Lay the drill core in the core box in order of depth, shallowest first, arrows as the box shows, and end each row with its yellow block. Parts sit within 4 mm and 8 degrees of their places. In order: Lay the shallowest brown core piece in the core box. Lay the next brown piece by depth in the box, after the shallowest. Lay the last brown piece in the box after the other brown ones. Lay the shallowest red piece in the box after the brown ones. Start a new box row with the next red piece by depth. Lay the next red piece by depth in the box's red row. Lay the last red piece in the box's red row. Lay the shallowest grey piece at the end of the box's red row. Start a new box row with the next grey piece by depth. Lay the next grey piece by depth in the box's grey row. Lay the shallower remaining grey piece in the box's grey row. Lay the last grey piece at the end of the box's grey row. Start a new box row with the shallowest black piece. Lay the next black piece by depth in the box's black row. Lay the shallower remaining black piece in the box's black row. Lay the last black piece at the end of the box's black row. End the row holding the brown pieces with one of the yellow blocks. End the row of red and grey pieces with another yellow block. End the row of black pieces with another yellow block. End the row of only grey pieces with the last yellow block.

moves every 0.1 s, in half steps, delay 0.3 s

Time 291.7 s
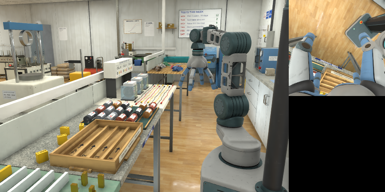C514 R569566568500600500447500415160t500407658i593500658m500593658r407500658e593510501

hold
B500500497
B500500489
B500500476
B500500464
B500500454
R503500500 B500500446
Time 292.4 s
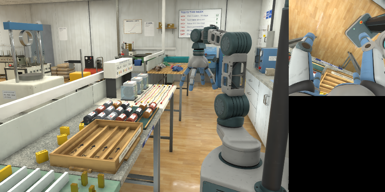C514 R571566568500600500446500416160t500407658i593500658m500593658r407500658e593510501

B500500438
B500500432
R502502501 B500500427
B500500424
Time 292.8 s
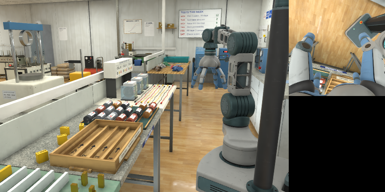C514 R590566572500600500434500425160t500407658i593500658m500593658r407500658e600510502

B500500423
B500500423
B500500425
B500500429
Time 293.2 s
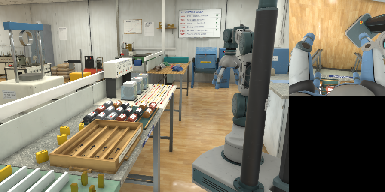C514 R617566572500600500419500442160t500407658i593500658m500593658r407500658e611510501

B500500435
B500500443
B500500452
R497498500 B500500461
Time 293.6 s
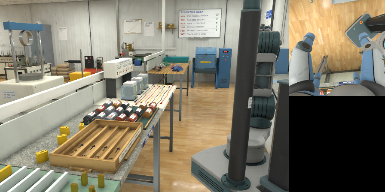C514 R644566565500600500408500462160t500407658i593500658m500593658r407500658e623510498

B500500472
B500500483
R497498500 B501500494
B506500500
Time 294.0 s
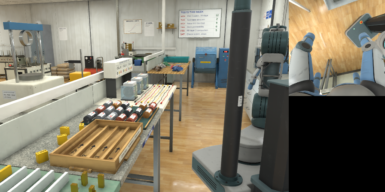C514 R660566558500600500403500475160t500407658i593500658m500593658r407500658e630510494

B516500501
B527500500
B537500500
R500500503 B545500500
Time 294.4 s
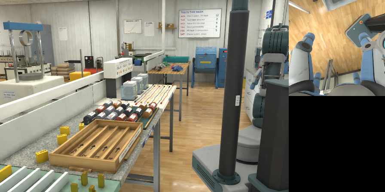C514 R661566558500600500403500477160t500407658i593500658m500593658r407500658e631510494

B553500500
B559500499
B563500499
B565500499
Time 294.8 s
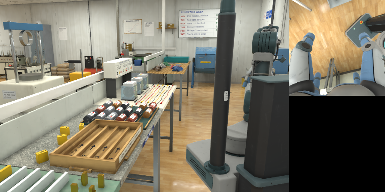C514 R657566576500600500403500477160t500407658i593500658m500593658r407500658e627510509

B566500500
B565500500
B561500499
B556500499
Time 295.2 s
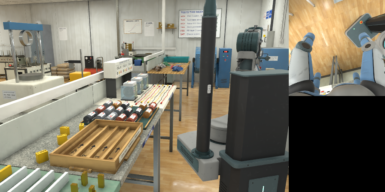C514 R650566603500600500403500477160t500407658i593500658m500593658r407500658e621510536

B550500499
B543500500
B534500500
B524500500
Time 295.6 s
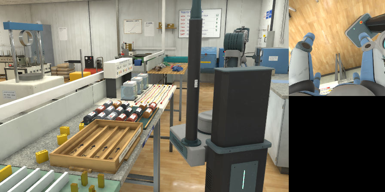C514 R645566629500600500403500477160t500407658i593500658m500593658r407500658e615510563

B513500500
B504500502
B501500507
B502500516
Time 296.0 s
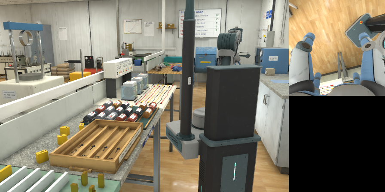C514 R641566642500600500403500477160t500407658i593500658m500593658r407500658e611510578

B505500526
R496500502 B507500536
B509500543
B510500550
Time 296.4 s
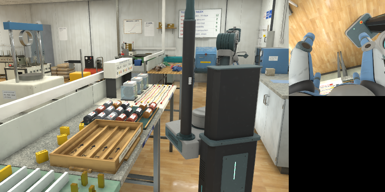C514 R638566645500600500403500474160t500407658i593500658m500593658r407500658e610510580

B512501556
B513501563
B514501568
B515501572
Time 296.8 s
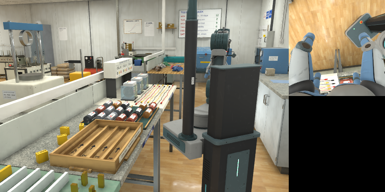C514 R621566656500600500408500461160t500407658i593500658m500593658r407500658e603510587

B516501576
R499500502 B517501578
B517501580
B517501581
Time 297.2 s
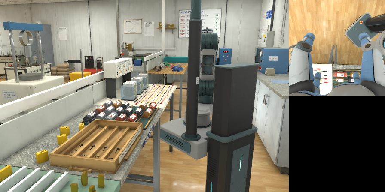C514 R596566666500600500417500445160t500407658i593500658m500593658r407500658e590510596

B517501581
B516501579
R498500499 B516501577
B515501574
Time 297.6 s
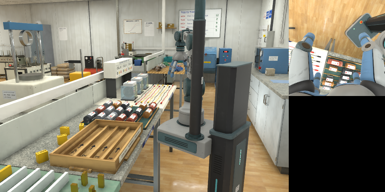C514 R557566673500600500435500424160t500407658i593500658m500593658r407500658e573510603

B514501569
B513501563
B513501557
R502500501 B511501550
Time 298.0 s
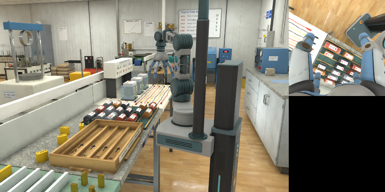C514 R524566670500600500454500411160t500407658i593500658m500593658r407500658e555510605

B509501542
B507501534
B506501526
B504501518
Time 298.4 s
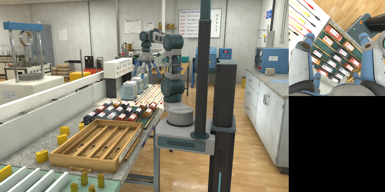C514 R500566663500600500470500405160t500407658i593500658m500593658r407500658e541510604

R502500501 B502501509
R504500501
hold
hold
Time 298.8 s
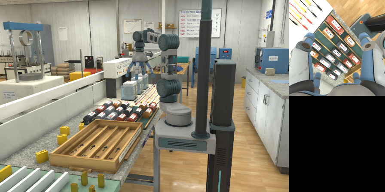C514 R491566659500600500477500403160t500407658i593500658m500593658r407500658e535510603

Rt500501500i499500500m500499500r501500500 B500500500
R501508498500504500500t500512500i488500500m500488500r512500500e525500511
R505516494500508500500e545500515
R512520492500510500500t500511500i489500500m500489500r511500500e536500507
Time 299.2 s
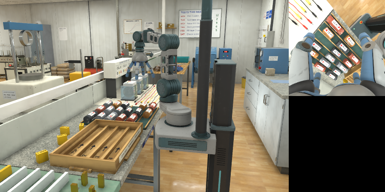C514 R491566659500600500477500403160t500407658i593500658m500593658r407500658e535510603

R511524491500512500500t500510499i490500499m500490499r510500499
R509532487500516500500t500511500i489500500m500489500r511500500
R513538485500520500500t500511500i489500500m500489500r511500500
R516540485500520500500t500512500i489500500m500489500r511500500
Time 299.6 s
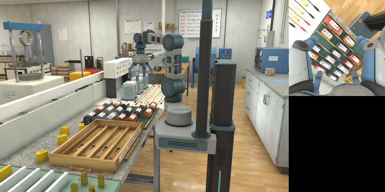C514 R493569658500600500472500404144t500419658i582500658m500582658r418500658e541510605

R516542485500520500500t500511500i489500500m500489500r511500500
R516542485500520500500t500511500i489500500m500489500r511500500
R516542485500522500500t500512500i489500500m500489500r511500500
R516542485500522500500t500512500i489500500m500489500r511500500
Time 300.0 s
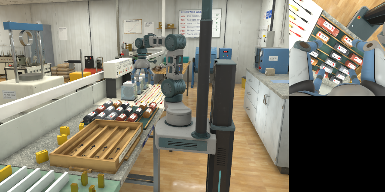C514 R496578654500600500458500409114t500434658i568500658m500568658r432500658e544510602

R516544485500520500500t500505500i489500500m500489500r511500500
R516542485500520500500t500504500i495500500m500495500r505500500
R516542485500522500500i495500500m500495500r505500500
R516542485500522500500t500506499i493500499m500493499r507500499
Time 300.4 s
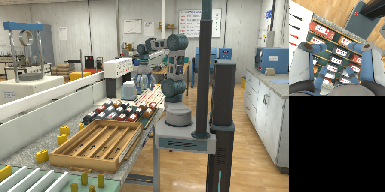C514 R499587651500600500444500417088t500449658i555500658m500555658r445500658e546510599

R516542485500520500500t500501500i498500500m500498500r502500500
R516542485500520500500
R516542485500520500500
R515542486500520500500i501500500m500501500r499500500
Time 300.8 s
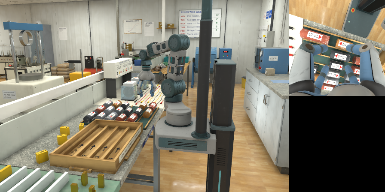C514 R502597648500600500431500427076t500453657i548500658m500548658r452500658e548511597

R513542488500518500500
R513544488500516500500e503498505
R513544488500516500500e505498512
R512544489500514500500e503498518
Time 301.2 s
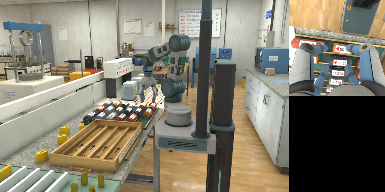C514 R505605645500600500422500437078t500451658i549500658m500549658r451500658e549511596

R509546492500512500500e499496523
R507544495502508501500e494496526
R505534497500506500500e493498523
R501516498
